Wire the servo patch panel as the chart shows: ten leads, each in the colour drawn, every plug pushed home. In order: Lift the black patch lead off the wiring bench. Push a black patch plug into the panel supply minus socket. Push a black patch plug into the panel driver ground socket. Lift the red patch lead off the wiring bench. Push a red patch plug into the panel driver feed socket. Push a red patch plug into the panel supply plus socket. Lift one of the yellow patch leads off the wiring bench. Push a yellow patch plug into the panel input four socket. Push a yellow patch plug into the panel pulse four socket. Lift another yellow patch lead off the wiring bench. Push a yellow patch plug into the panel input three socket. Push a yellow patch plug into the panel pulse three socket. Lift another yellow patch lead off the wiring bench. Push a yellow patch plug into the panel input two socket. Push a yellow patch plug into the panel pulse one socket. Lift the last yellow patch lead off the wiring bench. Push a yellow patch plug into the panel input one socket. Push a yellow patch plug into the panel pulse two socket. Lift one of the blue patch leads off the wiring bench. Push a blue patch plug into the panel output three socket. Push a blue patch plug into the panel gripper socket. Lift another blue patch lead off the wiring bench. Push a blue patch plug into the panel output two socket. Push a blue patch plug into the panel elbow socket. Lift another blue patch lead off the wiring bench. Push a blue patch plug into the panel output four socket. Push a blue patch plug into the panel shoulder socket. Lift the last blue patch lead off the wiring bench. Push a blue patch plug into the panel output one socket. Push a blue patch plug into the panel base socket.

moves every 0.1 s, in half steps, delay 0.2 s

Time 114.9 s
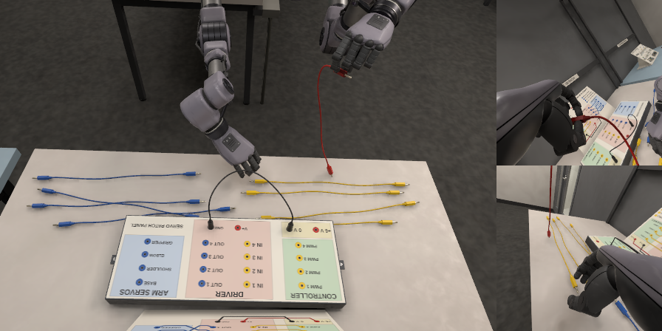C553 R506692401522595520573498432031t515524624i523570625m505570625r487570621l467571610e479649486 L549610396465585461549552570000t514464608i522444610m505455563r488457555l472460551e572642482

R506512500 L466488506498502500500
R504508500 L476492504
L486496502
L494498500
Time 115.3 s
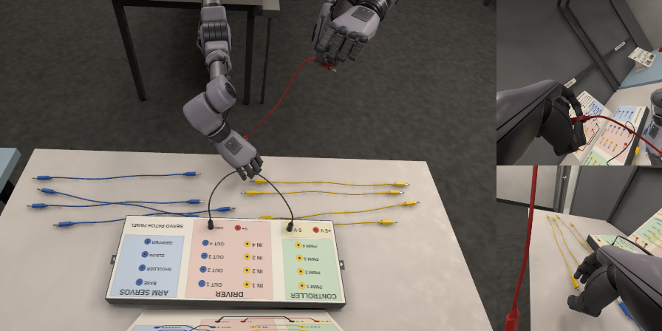C553 R507694401522595520573497432031t515524624i523570625m505570625r487570621l467571610e480649486 L542607397465585461551552568000t514464608i522444610m505455563r488457555l472460551e566640483

L498498500
hold
R500502500
Lt506483492
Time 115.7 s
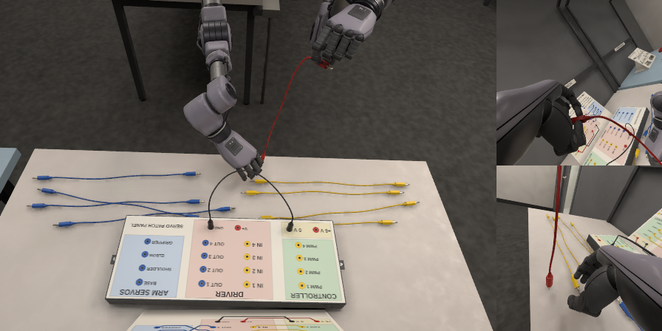C553 R507695401522595520573497432031t515524624i523570625m505570625r487570621l467571610e480649486 L540607397465585461551553568000t514464608i522444610m505455563r488457555l472460551e564640483

hold
hold
hold
hold
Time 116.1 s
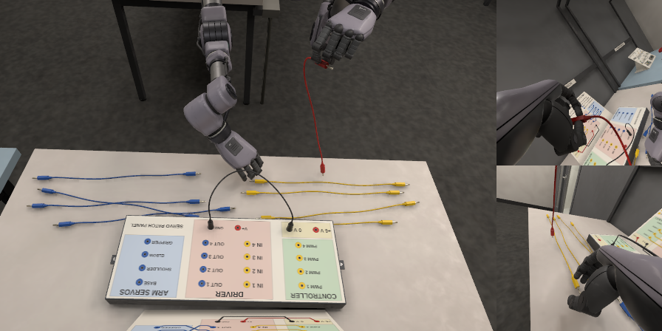C553 R507695401522595520573497432031t515524624i523570625m505570625r487570621l467571610e480649486 L540607397465585461551553568000t515464608i522444610m505455563r488457555l472460551e564640483

hold
hold
hold
hold
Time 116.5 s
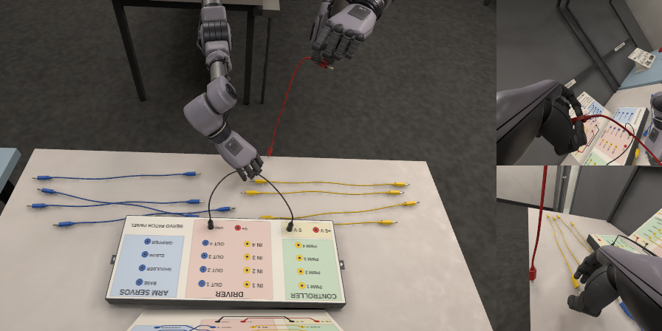C553 R507695401522595520573497432031t515524624i523570625m505570625r487570621l467571610e480649486 L540607397465585461551553568000t515465608i522444610m505455563r488457555l472460551e564640483

hold
hold
hold
hold
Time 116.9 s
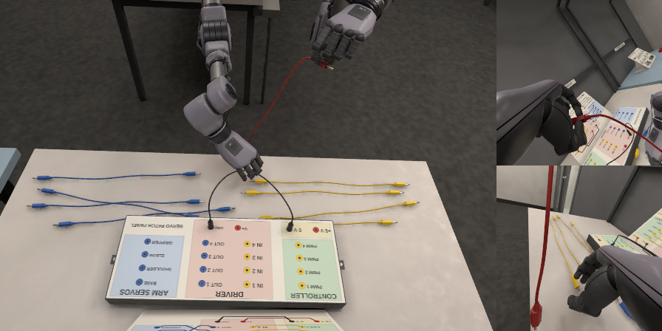C553 R507695401522595520573497432031t515524624i523570625m505570625r487570621l467571610e480649486 L540607397465585461551553568000t515465608i522444610m505455563r488457555l472460551e564640483

hold
hold
hold
hold
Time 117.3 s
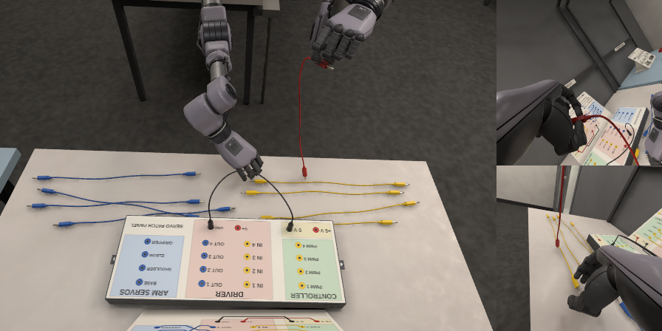C553 R507695401522595520573497432031t515524624i523570625m505570625r487570621l467571610e480649486 L540607397465585461551553568000t515465608i522444610m505455563r488457555l472460551e564640483

Li499518486
hold
hold
hold
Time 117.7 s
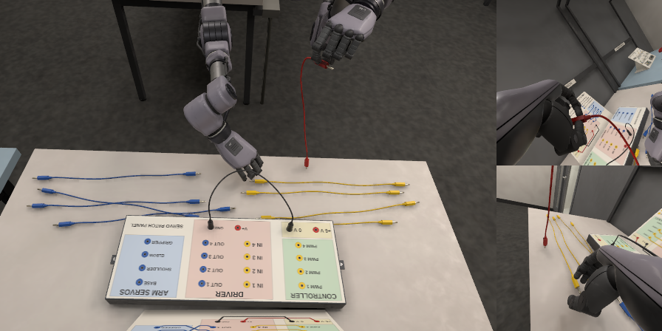C553 R507695401522595520573497432031t515524624i523570625m505570625r487570621l467571610e480649486 L540607397465585461551553568000t515465608i522444610m505455563r488457555l472460551e564640483

hold
hold
hold
hold
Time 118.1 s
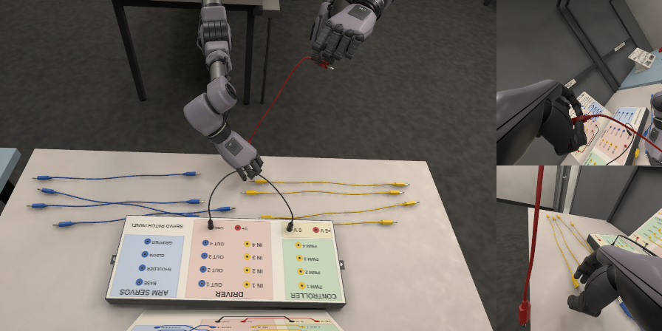C553 R507695401522595520573497432031t515524624i523570625m505570625r487570621l467571610e480649486 L540607397465585461551553568000t515465608i522444610m505455563r488457555l472460551e564640483

hold
hold
hold
hold
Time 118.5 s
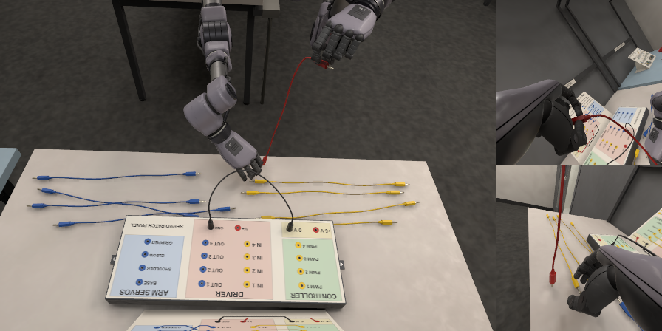C553 R507695401522595520573497432031t515524624i523570625m505570625r487570621l467571610e480649486 L540607397465585461551553568000t515465608i522444610m505455563r488457555l472460551e564640483

hold
hold
hold
hold
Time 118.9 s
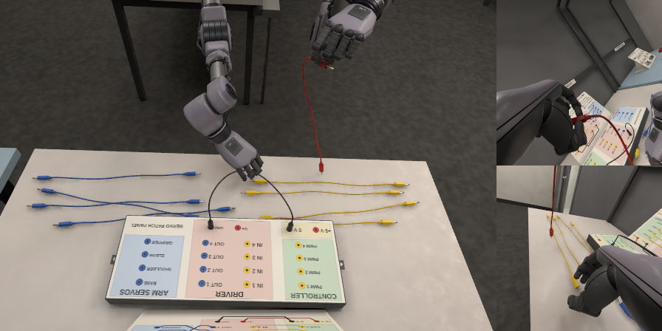C553 R507695401522595520573497432031t515524624i523570625m505570625r487570621l467571610e480649486 L540607397465585461551553568000t515465608i522444610m505455563r488457555l472460551e564640483

hold
hold
hold
hold
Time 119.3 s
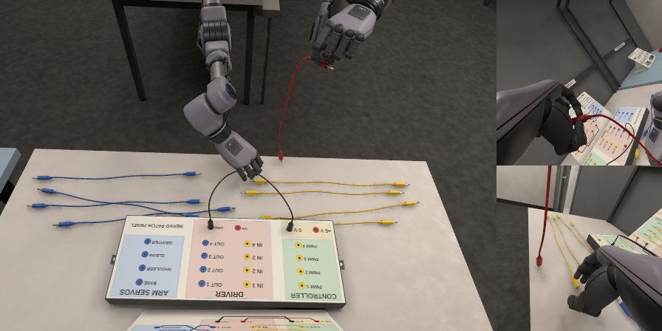C553 R507695401522595520573497432031t515524624i523570625m505570625r487570621l467571610e480649486 L540607397465585461551553568000t515465608i522444610m505455563r488457555l472460551e564640483

hold
R504502506 L500502500
R508504512502498500500 L500504500
R514510522502494498500 L500506500
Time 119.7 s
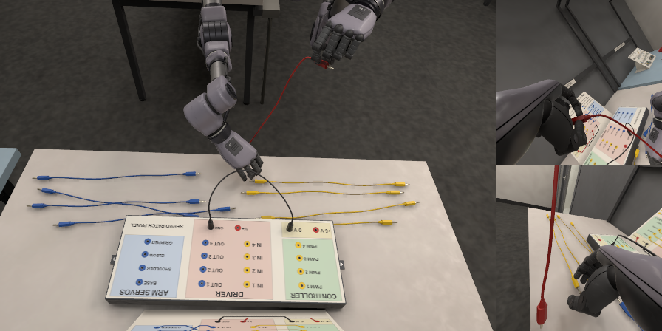C553 R507695401522595520573497432031t515524624i523570625m505570625r487570621l467571610e480649486 L540607397465585461551553568000t515465608i522444610m505455563r488457555l472460551e564640483

R520514530502492498500 L500504500
R526514538504492498500
R532512540504494496500 L500502500t505484493i499519485
R532510538502496496500
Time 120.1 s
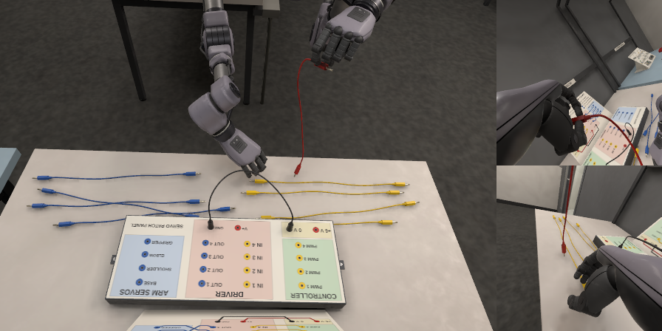C553 R511697406522595522576498435031t515524624i523570625m505570625r487570621l467571610e482654489 L540608397464585461551553568000t515465608i522444610m505455563r488457555l472460551e564641483

R526508534
R518504524
R512502514
R506500506
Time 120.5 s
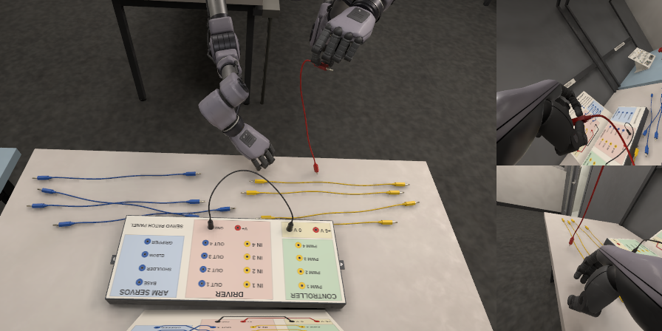C553 R517699414523594524578497437031t515524624i523570625m505570625r487570621l467571610e486664495 L540608397464585461551553568000t516465608i522445609m505455563r488457555l472460551e564641483

R502500502
hold
hold
hold
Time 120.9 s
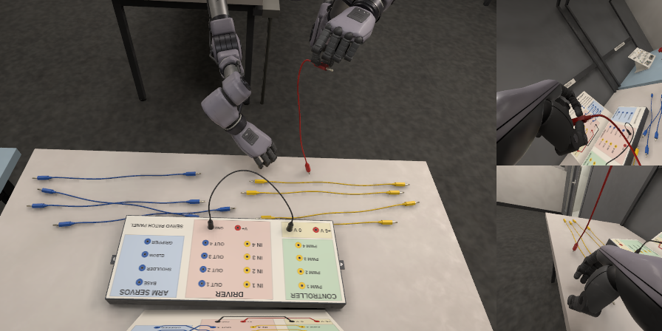C553 R518699416523594524578497437031t515524624i523570625m505570625r487570621l467571610e488666497 L540608397465585461551553568000t516465608i522445609m505455563r488457555l472460551e564641483

hold
hold
hold
hold
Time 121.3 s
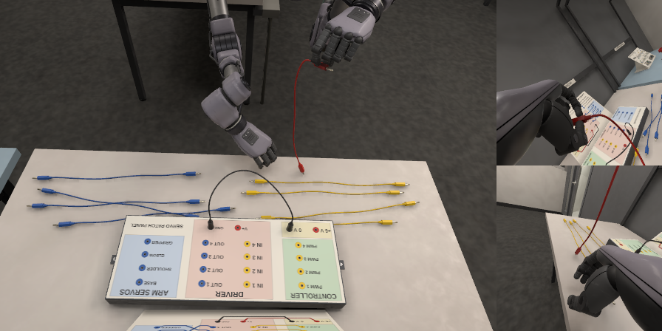C553 R518699416523594524578497437031t515524624i523570625m505570625r487570621l467571610e488666497 L540608397465585461551553568000t516465609i522445609m505455563r488457555l472460551e564641483

hold
hold
hold
hold
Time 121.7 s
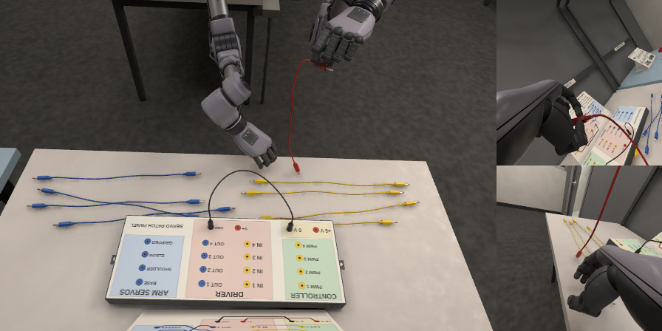C553 R518699416523594524578497437031t515524624i523570625m505570625r487570621l467571610e488666497 L540608397464585461551553568000t516465609i522445609m505455563r488457555l472460551e564641483

hold
hold
hold
hold
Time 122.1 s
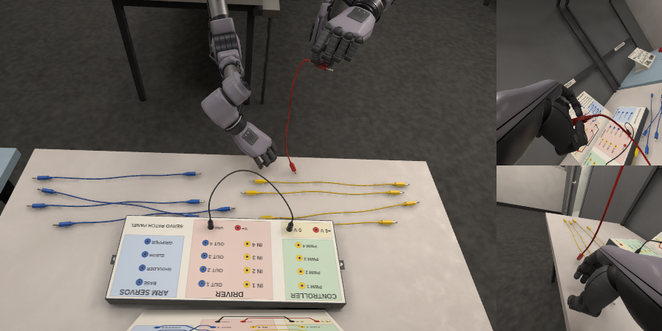C553 R518699416523594524578497437031t515524624i523570625m505570625r487570621l467571610e488666497 L540608397464585461551553568000t516465609i522445609m505455563r488457555l472460551e564641483

hold
hold
hold
hold
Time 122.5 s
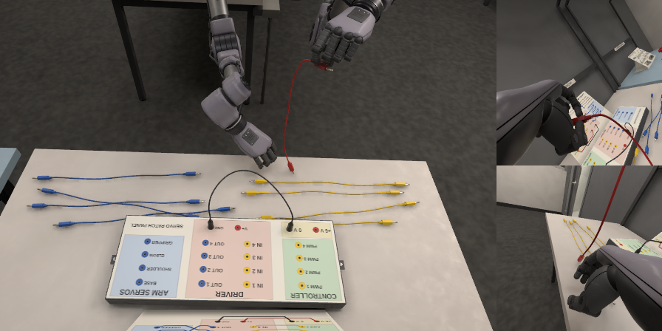C553 R518699416523594524578497437031t515524624i523570625m505570625r487570621l467571610e488666497 L540608397465585461551553568000t516465609i522445609m505455563r488457555l472460551e564641483

hold
hold
hold
hold
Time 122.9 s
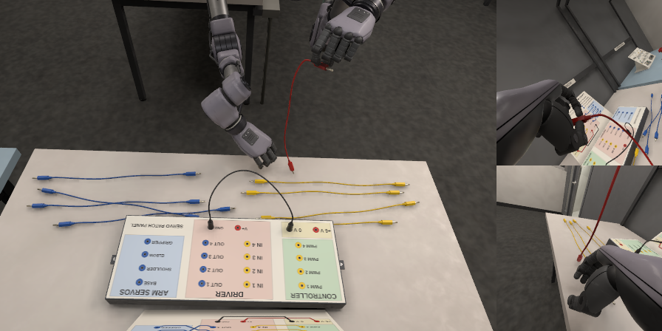C553 R518699416523594524578497437031t515524624i523570625m505570625r487570621l467571610e488666497 L540608397465585461551553568000t516465609i522445609m505455563r488457555l472460551e564641483

hold
R500500496
R498498490500500502500
R496496480498502502500 Lt504483492i499518485
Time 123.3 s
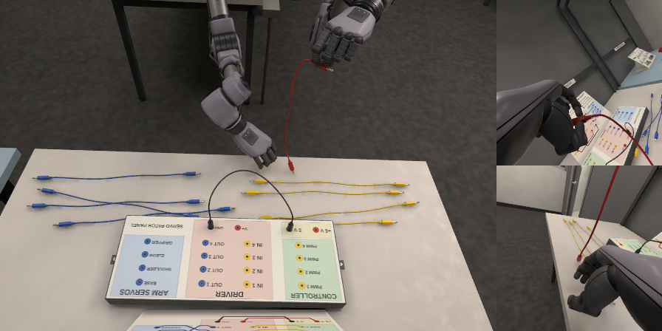C553 R518699416523594524578497437031t515524624i523570625m505570625r487570621l467571610e488666497 L540608397465585461551553568000t516465609i522445609m505455563r488457555l472460551e564641483

R496494472
R494494468498504500500
R490492466498504502500
R488492468498504502500
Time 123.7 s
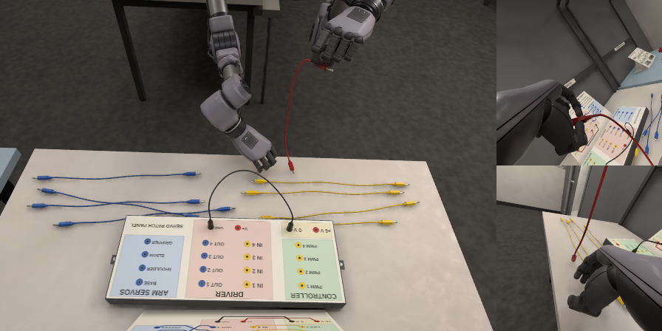C553 R518699411523595523577497436031t515524624i523570625m505570625r487570621l467571610e487661494 L540608397465585461551553568000t516465608i522445609m505455563r488457555l472460551e564641483

R488490468498504502500
R488490470498506502500
R488488472
R490492482498504500500
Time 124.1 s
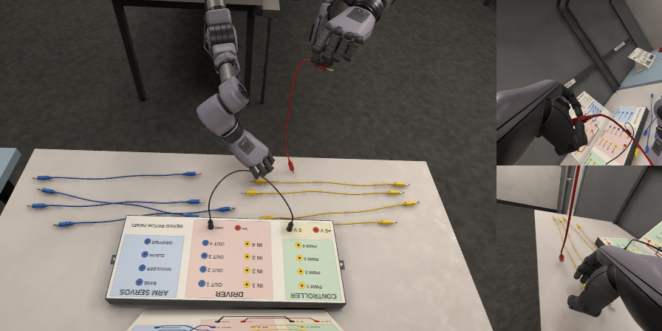C553 R515697404522595522575498434031t515524624i523570625m505570625r487570621l467571610e485652488 L540608397465585461551553568000t516465608i522445609m505455563r488457555l472460551e564641483

R492494488
L500500502
hold
hold
